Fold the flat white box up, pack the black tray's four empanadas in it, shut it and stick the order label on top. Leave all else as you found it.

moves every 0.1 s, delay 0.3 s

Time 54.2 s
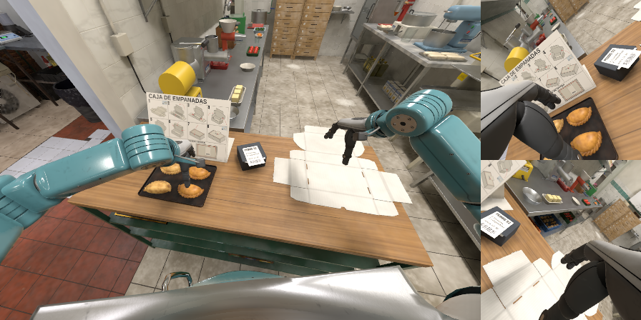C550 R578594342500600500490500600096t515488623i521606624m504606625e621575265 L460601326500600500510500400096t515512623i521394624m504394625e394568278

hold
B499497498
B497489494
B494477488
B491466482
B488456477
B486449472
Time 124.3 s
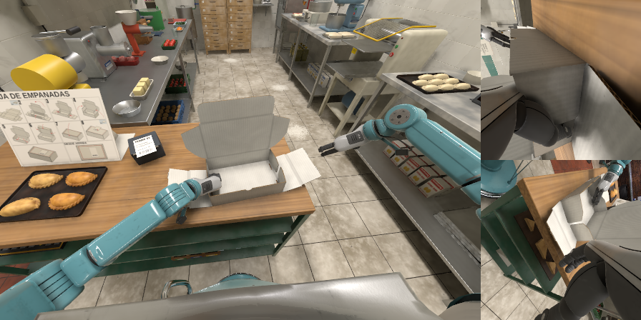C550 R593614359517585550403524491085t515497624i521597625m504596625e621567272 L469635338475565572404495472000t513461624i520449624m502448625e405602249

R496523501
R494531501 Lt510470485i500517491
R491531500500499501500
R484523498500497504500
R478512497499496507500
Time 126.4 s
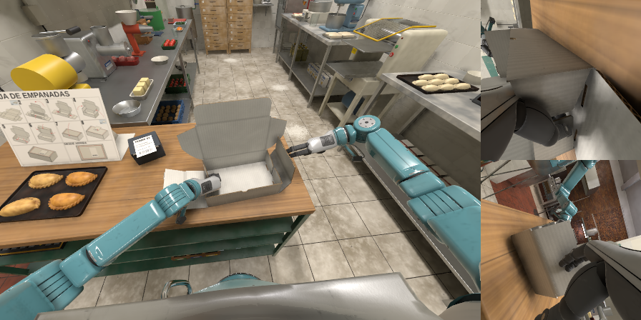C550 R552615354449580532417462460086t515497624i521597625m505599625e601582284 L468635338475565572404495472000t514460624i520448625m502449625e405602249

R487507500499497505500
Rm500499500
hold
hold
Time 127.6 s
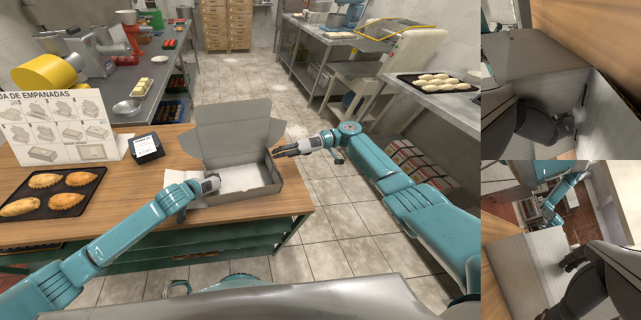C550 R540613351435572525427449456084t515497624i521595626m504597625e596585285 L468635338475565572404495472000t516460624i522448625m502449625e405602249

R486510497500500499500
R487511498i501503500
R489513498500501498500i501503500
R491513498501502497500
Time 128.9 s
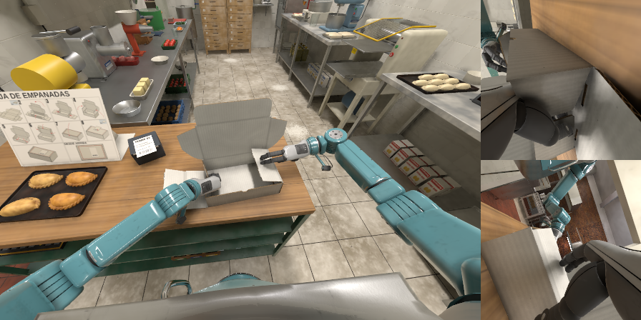C550 R530619349437573526425451457083t515498624i521597625m504596625e594589282 L468635338475565572404495472000t516460624i522448625m502449625e405602249

R495501496501502496500t500502500i501498500m500499500 L499503500
R498501498t500509500i500496500m500496500
Rt501517499i500490500m500494500
Rt500510500i500494500m500496500
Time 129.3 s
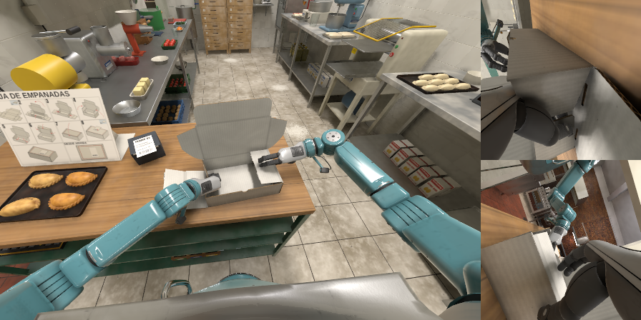C550 R527620346444578530419458459064t515507624i521586625m504587625e597589279 L468635338475564572404495472000t516460624i522448625m502449625e405602249

Rt500506500i500496500
R498500500
R498501500 Lm503510495
R499504501502501499500
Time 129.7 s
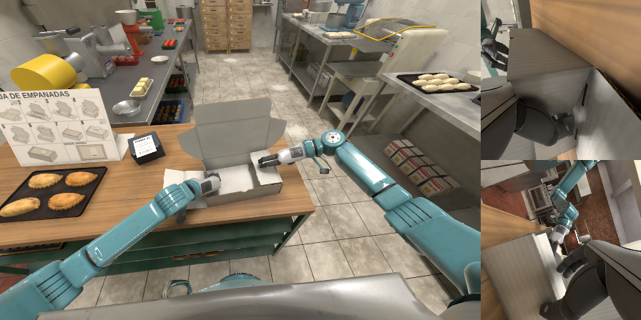C550 R527621346445578530418459460054t515513625i520582625m504582625e597589279 L468635338475564572404495472000t516460624i522448625m502449625e405602248

R500506501503501498500t500507499i501497500m500497500
R501508502503501497500
R501509502502502497500i500495500
R501510502502502497500t501505500i500494500m500497500
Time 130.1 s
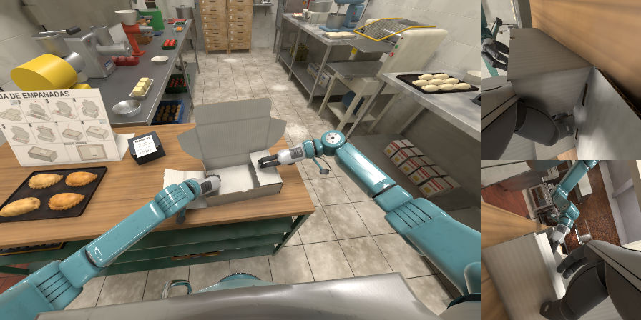C550 R528622346447578533418461459053t515514624i520582625m504581625e598590279 L468635338475564573404495472000t517460624i522448625m507449625e405602249

R502509502503502498500t501505500i500494500
R502508502503501498500
R502507501503501498500t500504500i500494500m500498500
R503508502503501498500t500504500m500497500 Lm498511494
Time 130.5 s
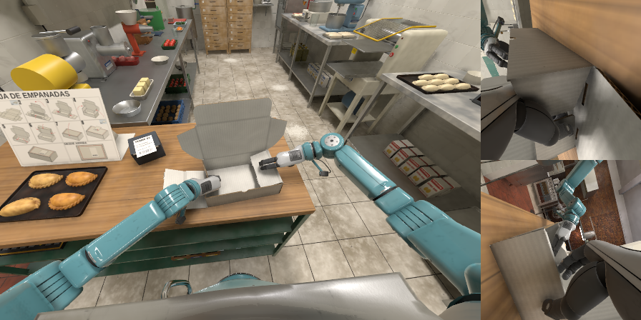C550 R529625347451579537415465460045t515518624i521580625m504577625e598590277 L468635338475564573404495472000t517460624i522448625m507449625e405602249

R503508502503502499500
R503508503502502499500i500494500
R503507503502501499500i500495499
R503506503t501505499i500493499m500497499
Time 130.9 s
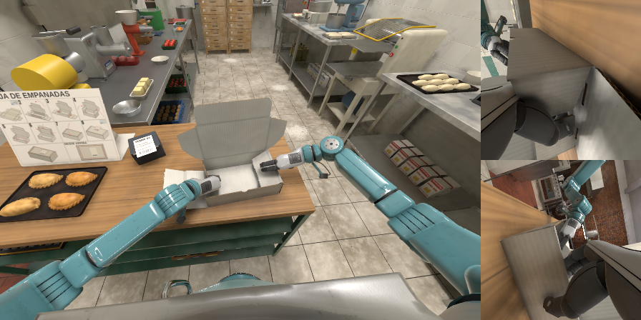C550 R529627347453578541414469460039t515522624i521578626m504574625e599591276 L468635338475564573404495472000t517460624i522448625m505449625e405602249

R503506504501500500500t501506499i500492499
R503506504502500500500t501506499i500492499m500497499
R502505504t500505499i500491499m500497500
Rt500506499i500491499m500497500
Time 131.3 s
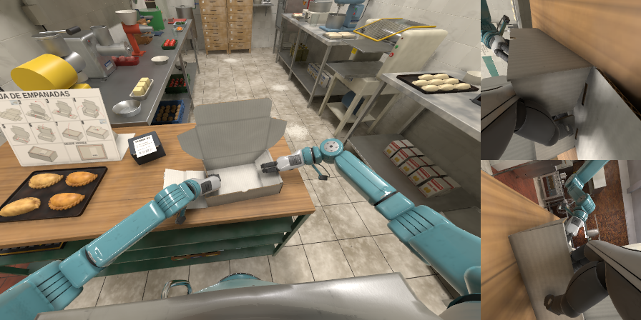C550 R530629348453578542414470460033t516526623i521576625m504572624e598592276 L468635338475564573404495472000t516460624i522448625m505449625e405602249

Rt500506499i500491499m500496500
R500500501500500500500t500507499i500491499m500496500 L500500501
R500500500t501509498i499491498m500496499
Rt501511497i499491498m500496499
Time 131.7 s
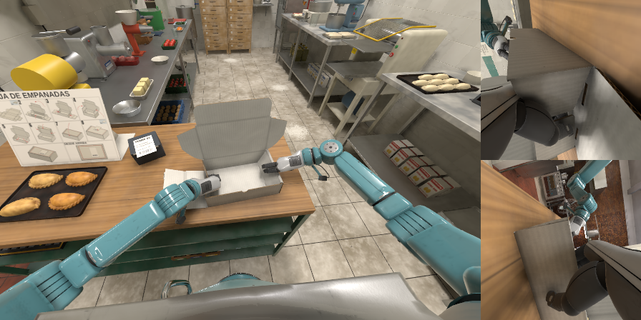C550 R531630349453577543414470459024t516530623i521570625m504568624e598592275 L468635338475564573404495472000t516460624i522448625m505449625e405602249

Rt502512497i499491498m500496499 L500501500
Rt502513496
Rt502514496i500491498m500497500
R500501501t502515495i500490497m500496499
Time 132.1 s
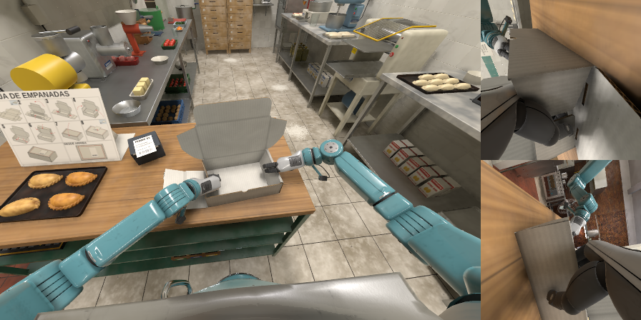C550 R531630349453577543414470459019t515532623i521567625m504565624e598592275 L468635338475564572404495472000t517460624i522448625m505449625e405602249

R501502502501500500500t502516495i500489497m500495499
R501503502t503517495i500488497
R502505502501500500500
R502506503501500500500t503518494i499486496m500494498 Lt508471487
R502508503501501500500t503519493i499484495m500493497
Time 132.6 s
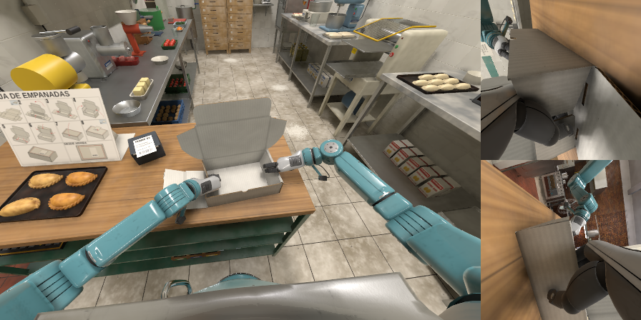C550 R531631349453576544414471459017t515533623i521567625m504564624e598592275 L468635338475564572404495472000t517460624i522448625m505449625e405602249

R502508503i499483495m500492497
Rt503520493
R502508503500500499500t504520492i499482494m501491497
Rt504521492i499481494
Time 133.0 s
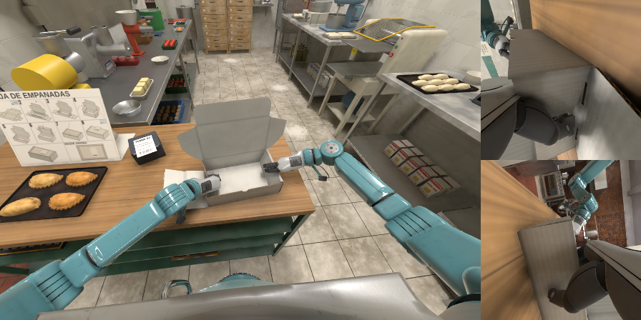C550 R531631350452575546414470459017t515534623i521567625m504565624e598593275 L468635338475564572404495472000t517460624i522448625m505449625e405602249

Rt504522491m501490496
Ri500480493
hold
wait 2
R501507502
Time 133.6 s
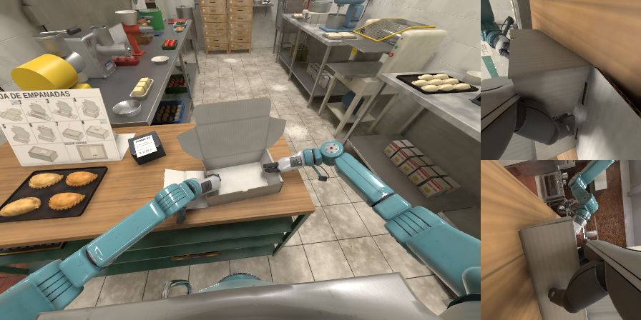C550 R531631350452575546414470458016t515535623i521567625m504565624e597593276 L468635338475564572404494472000t517460625i522448625m505449625e405602249

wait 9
R501506502
hold
hold
hold
R499510502501502497500
